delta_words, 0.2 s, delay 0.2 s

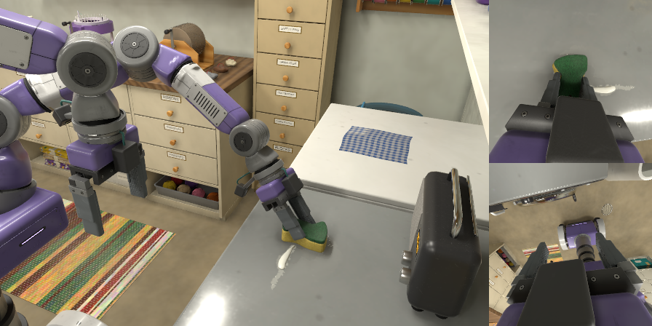R -195 354 478, 0 100 0, -40 0 -92, 94. L 126 527 638, 51 77 -38, -56 -4 -83, 39. Camera 553, 0 50 87, 100 0 0

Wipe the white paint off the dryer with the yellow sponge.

R right 0 L left 23 down 4 near 38 tipleft 1 close 2
